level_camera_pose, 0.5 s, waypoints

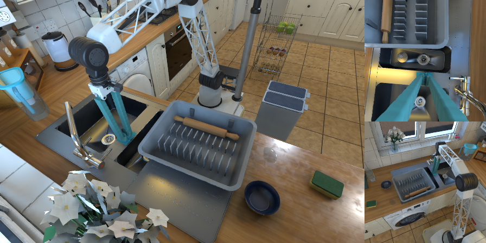R -312 690 565, 0 100 0, -52 0 -86, 3. Camera 1633, -4 74 68, 100 5 0
R422673391500600500448500414003

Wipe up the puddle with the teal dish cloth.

R429649389500600500448500414001
